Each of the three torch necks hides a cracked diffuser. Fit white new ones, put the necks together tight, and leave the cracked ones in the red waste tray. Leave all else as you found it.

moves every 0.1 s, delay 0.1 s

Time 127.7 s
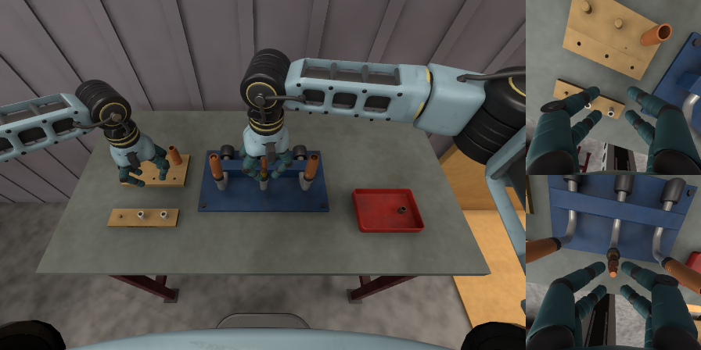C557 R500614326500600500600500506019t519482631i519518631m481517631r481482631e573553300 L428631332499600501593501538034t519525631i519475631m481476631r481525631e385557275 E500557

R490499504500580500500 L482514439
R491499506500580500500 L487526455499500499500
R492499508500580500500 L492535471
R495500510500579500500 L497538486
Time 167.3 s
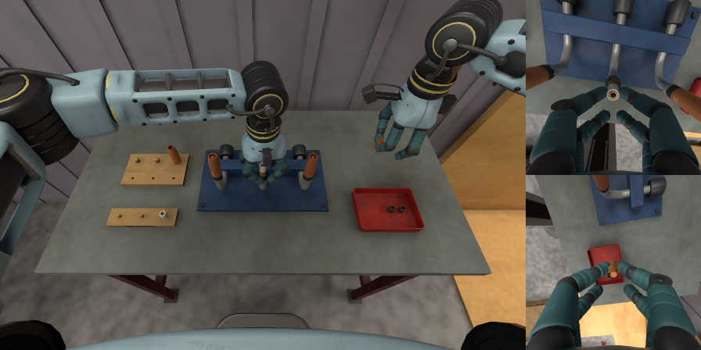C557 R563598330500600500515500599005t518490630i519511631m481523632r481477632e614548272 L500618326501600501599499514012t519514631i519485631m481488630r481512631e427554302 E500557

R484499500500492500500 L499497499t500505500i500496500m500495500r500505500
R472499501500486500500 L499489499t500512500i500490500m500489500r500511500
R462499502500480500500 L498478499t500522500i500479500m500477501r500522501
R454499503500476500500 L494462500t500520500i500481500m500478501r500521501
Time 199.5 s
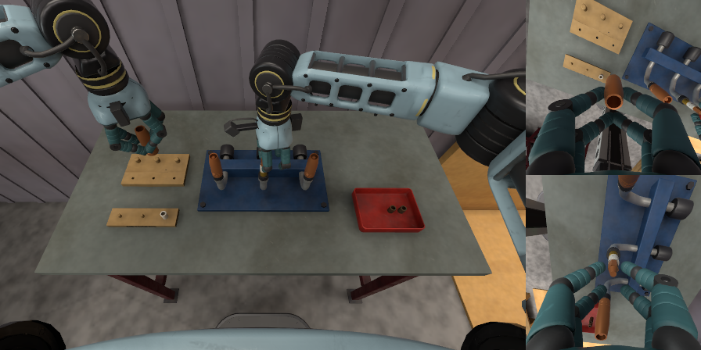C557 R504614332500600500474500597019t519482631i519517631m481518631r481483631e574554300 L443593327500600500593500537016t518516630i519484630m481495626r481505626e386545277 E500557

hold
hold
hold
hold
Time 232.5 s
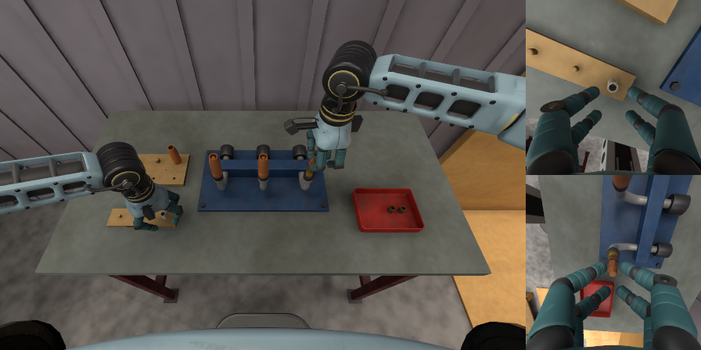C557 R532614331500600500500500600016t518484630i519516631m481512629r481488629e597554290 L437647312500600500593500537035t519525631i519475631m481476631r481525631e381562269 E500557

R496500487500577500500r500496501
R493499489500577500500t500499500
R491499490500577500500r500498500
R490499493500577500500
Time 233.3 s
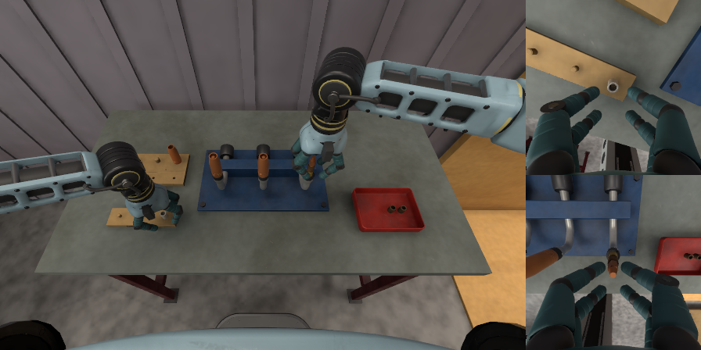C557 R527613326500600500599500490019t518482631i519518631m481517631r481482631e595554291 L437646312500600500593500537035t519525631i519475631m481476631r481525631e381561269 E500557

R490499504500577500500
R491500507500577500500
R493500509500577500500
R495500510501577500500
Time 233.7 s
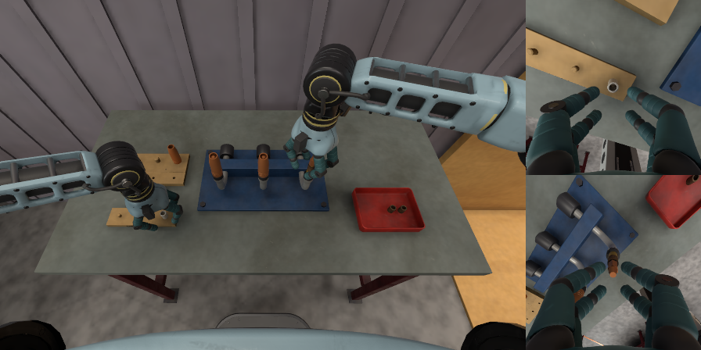C557 R524613328500600499559500419019t518482631i519518631m481518631r481482631e592555293 L437646312500600500593500537035t519525631i519475631m481476631r481525631e381561269 E500557

R498499511501577500500
R501499511501577500500
R504499511500577500500
R506500510500577500500
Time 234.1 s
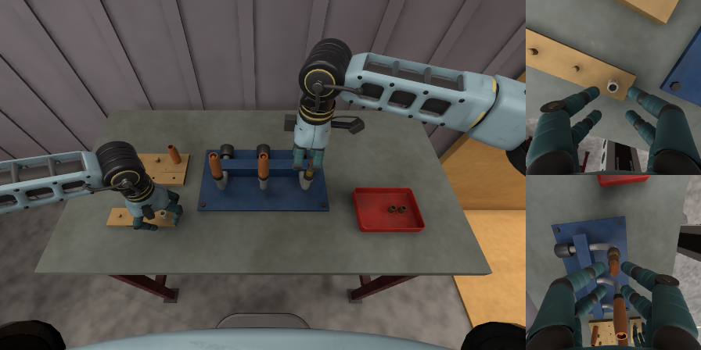C557 R523613332500600500479500402019t518482631i519518631m481518631r481482631e590556294 L437646312500600500593500537035t519525631i519475631m481476631r481525631e381561269 E500557

R508500508500575500500
R509499506500570500500e502499499
R508499504500556500500
R505499502500536500500
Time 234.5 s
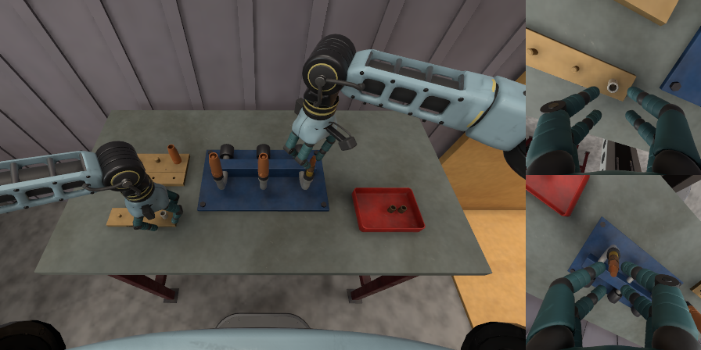C557 R525613334500600500415500447019t518482631i519518631m481518631r481482631e590557294 L437646312500600500593500537035t519525631i519475631m481476631r481525631e381561269 E500557

hold
hold
hold
hold
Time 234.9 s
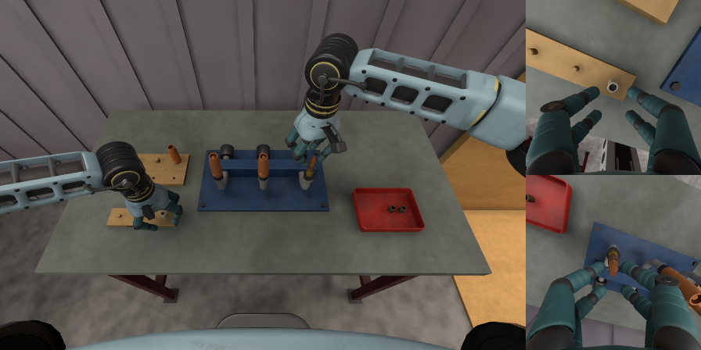C557 R526613335500600500405500468019t518482631i519518631m481518631r481482631e590557294 L437646312500600500593500537035t519525631i519475631m481476631r481525631e381561269 E500557

hold
R501500498500499500500t500504500i500496500m500496500r500504500
hold
R501500499500497500500t500504500m500496500
R500499499500494500500t500504500i500496500m500496500r500504500
R498499498500482500500t500504500i500496500m500496500r500504500
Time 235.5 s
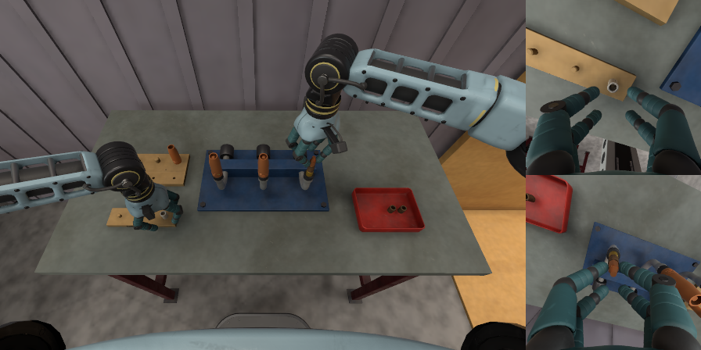C557 R526613335500600500406500466012t518486631i519514631m481514631r481486631e591557294 L437646312500600500593500537035t519525631i519475631m481476631r481525631e381561269 E500557

R496499496500469500500i500496500m500496500r500504500
R494500494500451500500t500506498i500491497m500492497r500508497
R493500492500438500500t500517491i500474485m500476486r500524486
R494500489500429500500t500526483i500462472m500465474r500535474
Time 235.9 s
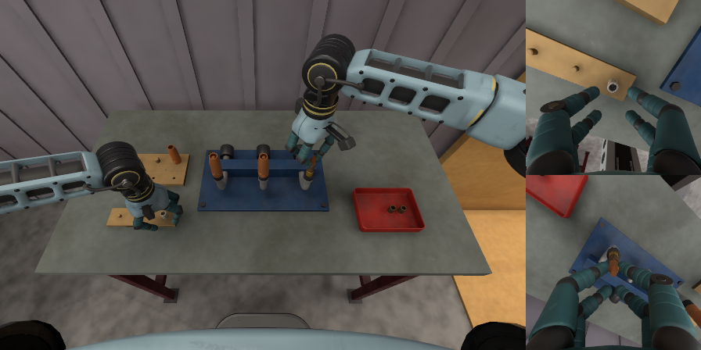C557 R524613334500600500424500435008t518488631i519512631m481508630r481492630e590557294 L437646312500600500593500537035t519525631i519475631m481476631r481525631e381561269 E500557

R496499488500425501500t500524485i500464475m500471479r500529479
R498499487500424501500t500525485i500463474m500471478r500529478
R500498486500424500500t500527483i500460469m500468474r500532474 L501499499
R503498486500424500500t500528482i500459467m500466472r500534472
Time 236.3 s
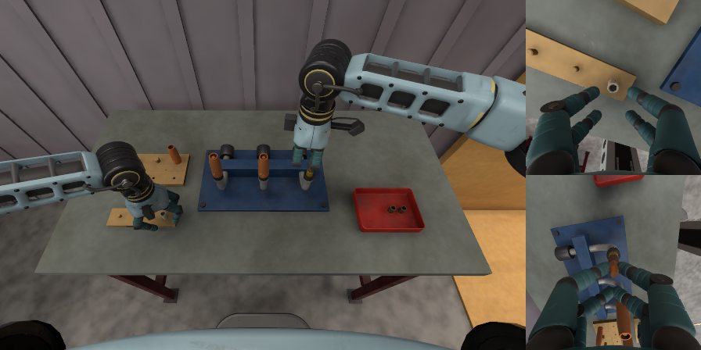C557 R523613331500600500494500400005t518490630i519511630m481505628r481495628e590556294 L437647312500600500593500537035t519525631i519475631m481476631r481525631e381561268 E500557

R506498487500423500500
R508498488500423500500e508494496
R510498490500423500500r500533473
R512499492500424500500
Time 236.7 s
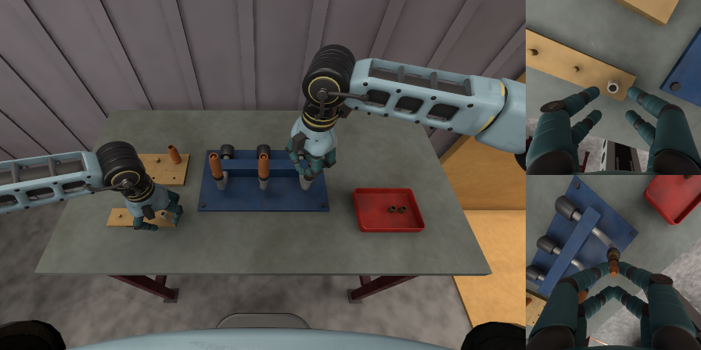C557 R524613327500600500570500429005t518490630i519511630m481505628r481495628e592556293 L437646312500600500593500537035t519525631i519475631m481476631r481525631e381561269 E500557

R513499495500424500500
R513498497500424500500
R514498500500423500500
R513498503500423501500
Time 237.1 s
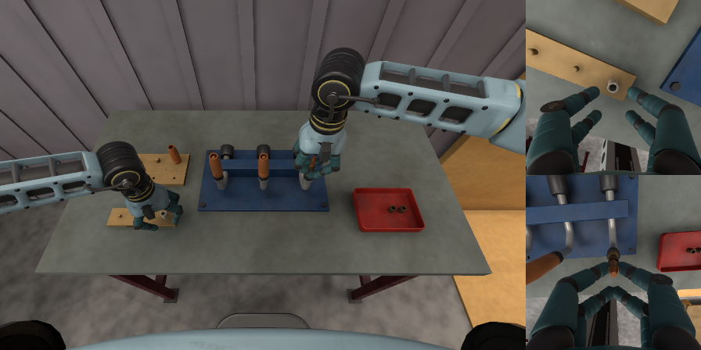C557 R527613326500600500600500504005t518490630i519511630m481505628r481495628e595555291 L437647312500600500593500537035t519525631i519475631m481476631r481525631e381561269 E500557

R512499505500423501500
R511499507500424500500
R509499509500424500500t500527483i500460468m500467473e502495499
R506498510500424500500
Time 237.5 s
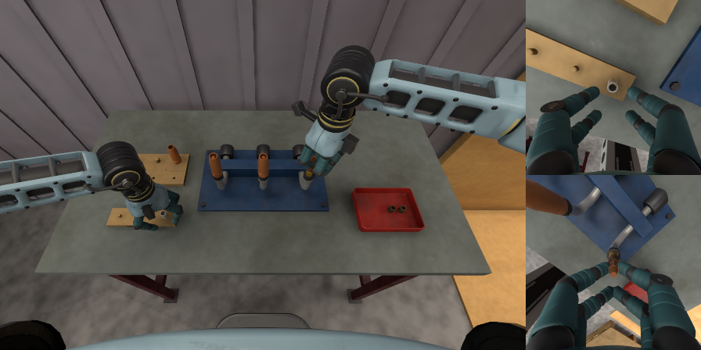C557 R531613328500600500564500577005t518490630i519511630m481505628r481495628e597555290 L437647312500600500593500537035t519525631i519475631m481476631r481525631e381561269 E500557

R504498511500423500500
R501499512500423501500
R499499511500424501500
R497498510500428501500
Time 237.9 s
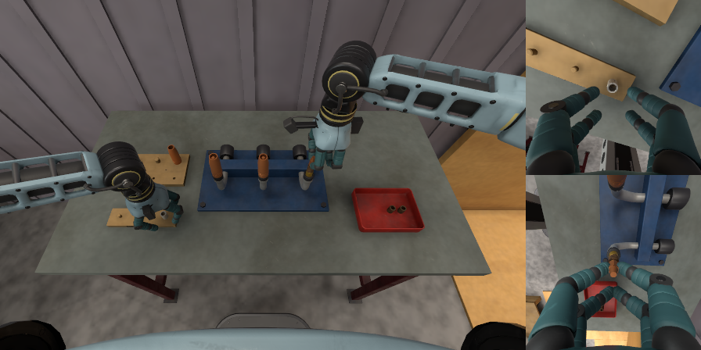C557 R532614331500600500486500599005t518490630i519511630m481505628r481495628e597554290 L437647312500600500593500537035t519525631i519475631m481476631r481525631e381562269 E500557

R496498508501436500500
R496498505501455500500
R498498503501474500500
hold
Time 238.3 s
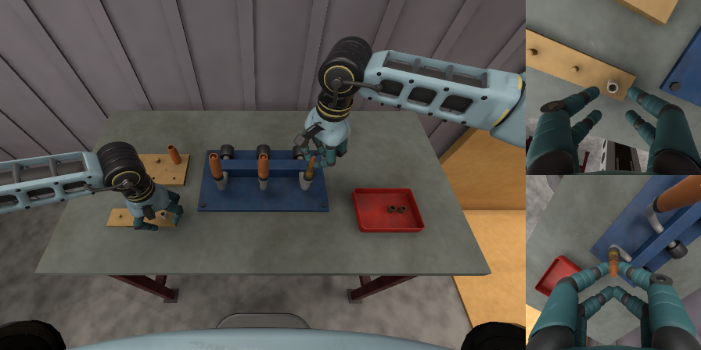C557 R531613334500600500429500571005t518490630i519511630m481505628r481495628e595554291 L437647312500600500593500537035t519525631i519475631m481476631r481525631e381562269 E500557

R500499500
hold
hold
R501499499500502500500t500522488i500467478m500473481r500527481
R501499499500505500500t500508497i500487495m500490495r500510495
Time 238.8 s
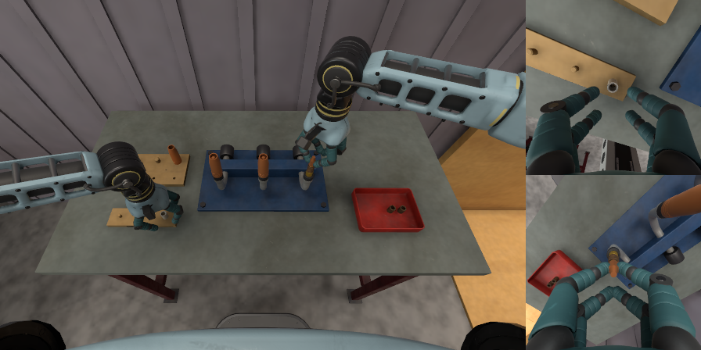C557 R530613334500600500425500566005t518490630i519511630m481505628r481495628e594554292 L437647312500600500593500537035t519525631i519475631m481476631r481525631e381562269 E500557

R503499497500517500500t500499500i500501500m500501500r500499500
R504499495499531500500t500497500i500503500m500503500r500497500
R505499492499549500500t500496500i500504500m500504500r500496500e505498497
R505499489500563500500
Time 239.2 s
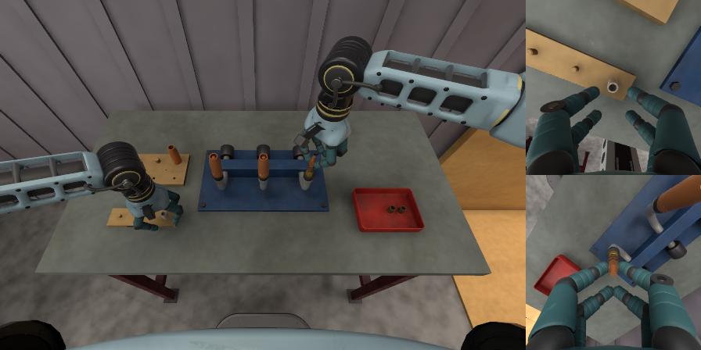C557 R531613334500600500435500576010t518487630i519513631m481507628r481493628e595554291 L437647312500600500593500537035t519525631i519475631m481476631r481525631e381562269 E500557

R504499487500572500500
R502499487500577500500t500499500i500502500m500504501r500496501
R499500487500578500500t500498500m500506502r500494502
R496500488500578500500m500506502r500494502
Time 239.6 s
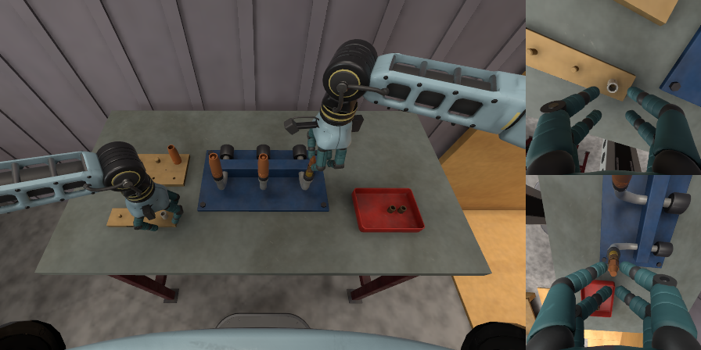C557 R532613330500600500501500600015t518485630i519516631m481510628r481490628e597553290 L437647312500600500593500537035t519525631i519475631m481476631r481525631e381562269 E500557

R494500489500578500500i500501500m500505502r500495502
R492500490500578500500m500504501r500496501e497501502
R491500491500578500500t500499501e494500504
R489499494500579500500i500501500
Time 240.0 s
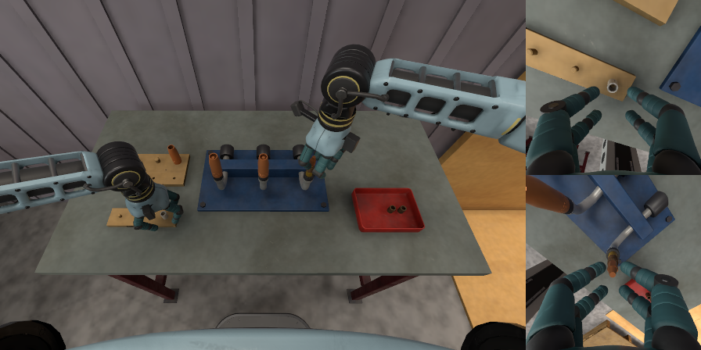C557 R530613327500600500576500565018t518483630i519517631m481516631r481484631e597554290 L437647312500600500593500537035t519525631i519475631m481476631r481525631e381562269 E500557

R488499496500579500500
R488499499500578500500
R489500502500578500500
R490500504500578500500
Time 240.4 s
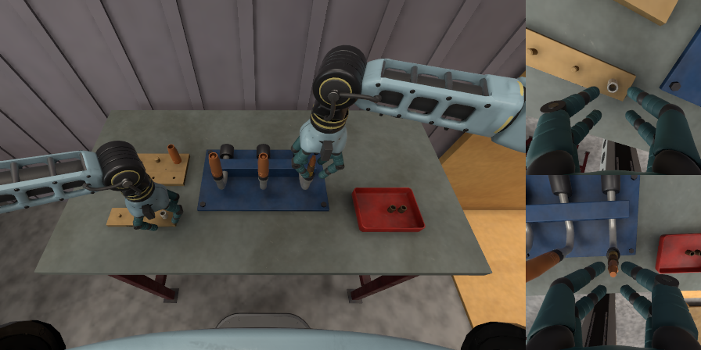C557 R527613326500600500599500485020t518482631i519518631m481518631r481482631e595554291 L437646312500600500593500537035t519525631i519475631m481476631r481525631e381561269 E500557

R491500506500578500500
R493499508500578500500
R495499510500578500500
R497499511500578500500e492501504
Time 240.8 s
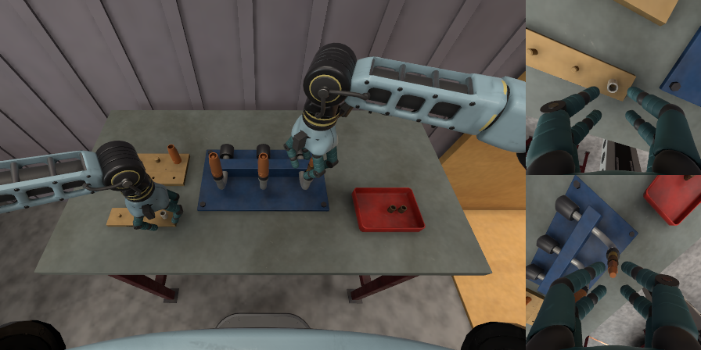C557 R524613328500600500554500416020t518482631i519518631m481518631r481482631e592555293 L437646312500600500593500537035t519525631i519475631m481476631r481525631e381561269 E500557

R500500511500578499500e494499503
R503500511500578499500
R506500510500578499500
R508500509501578500500
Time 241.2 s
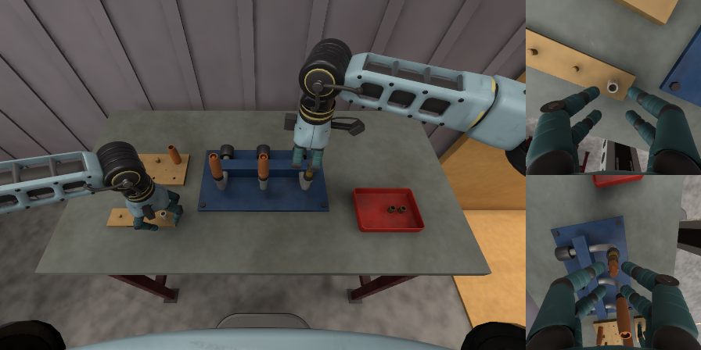C557 R523613332500600499473499404020t518482631i519518631m481518631r481482631e590556294 L437647312500600500593500538035t519525631i519475631m481476631r481525631e381562269 E500557

R509499507501574500500
R509499505501566500500
R507499503500546500500
R504500501500526500500
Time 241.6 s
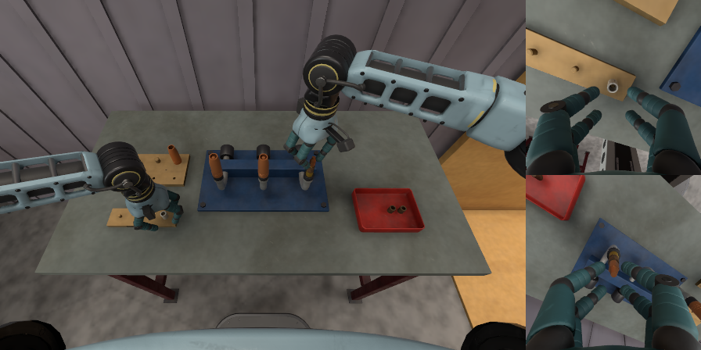C557 R525613335500600500411500454020t518482631i519518631m481518631r481482631e590557294 L437647312500600500593500537035t519525631i519475631m481476631r481525631e381562269 E500557

hold
hold
hold
hold
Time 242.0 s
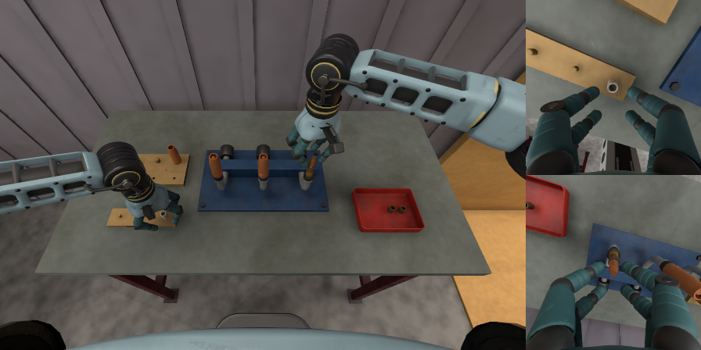C557 R526613335500600500403500475020t518482631i519518631m481518631r481482631e591557293 L437647312500600500593500537035t519525631i519475631m481476631r481525631e381562269 E500557

Rt500506499i500496500m500496500r500504500 L500504499
R501499498500499500500 L500509500
R500499498500497500500t500505500i500496500m500496500r500504500 L500514500
R500499498500493500500t500504500i500496500m500496500r500504500 L501514499
R498499498500482500500i500496500m500496500r500504500 L501511499
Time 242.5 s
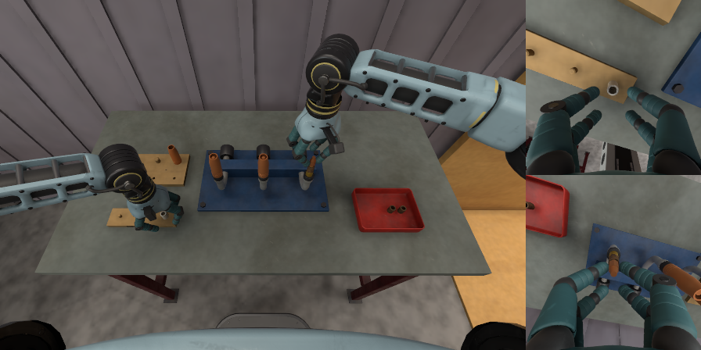C557 R526613335500600500403500474011t518487631i519515631m481514631r481486631e591557293 L437649312500600500593500537035t519525631i519475631m481476631r481525631e382562269 E500557

R496500497500468500500t500501500i500499500m500499500r500500501
R493500494500451500500t500512494i500482491m500484492r500516492
R492500492500437500500t500522487i500467479m500469480r500531480 L500500499
R493499490500428500500t500527483i500461472m500465474r500536473
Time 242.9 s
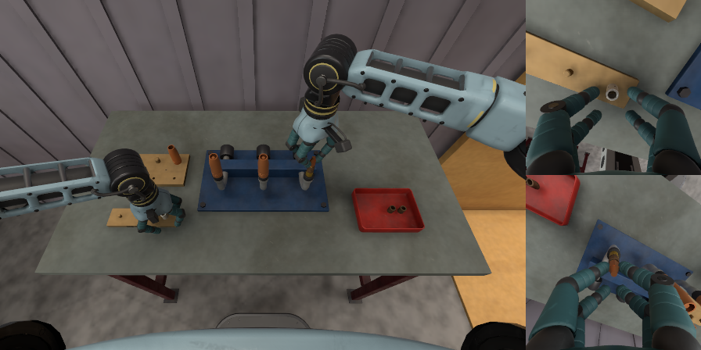C557 R525613334500600500415500448008t518489631i519513631m481510630r481490630e590557294 L437652312500600500593500538035t519525631i519475631m481476631r481525631e382564270 E500557

R495498488500424501500i500463473m500470477r500530477
R497498487500423501500t500526483i500461470m500469475r500532474
R499498486500423500500t500527483i500460469m500468474e503495499
R502498486500423500500r500533473e505494498
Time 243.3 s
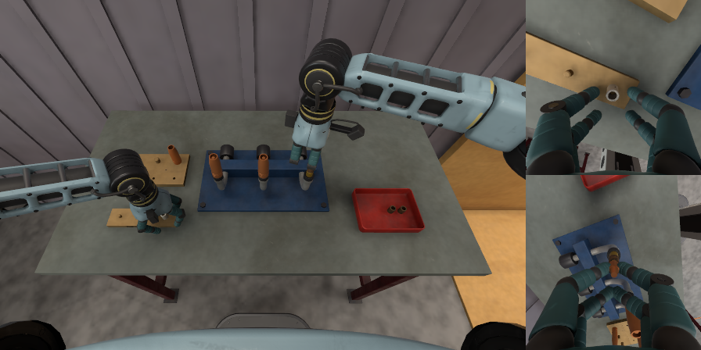C557 R523613331500600500478500402005t518490630i519512630m481504627r481495628e590557294 L437652312500600500593500537035t519525631i519475631m481476631r481525631e382563270 E500557

R505498486500422500500t500527482i500460468m500468473r500533472
R508498488500422500500
R510498489500422500500
R512498491500422500500
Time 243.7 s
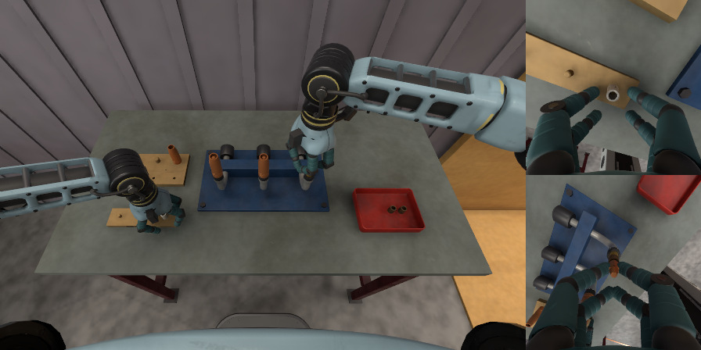C557 R524613328500600500558500419005t518490630i519511630m481504627r481495628e592555293 L437652312500600500593500537035t519525631i519475631m481476631r481525631e382563269 E500557

R513498494500423500500
R514498496500423500500
R514498499500423500500
R514498502500422500500e508495495
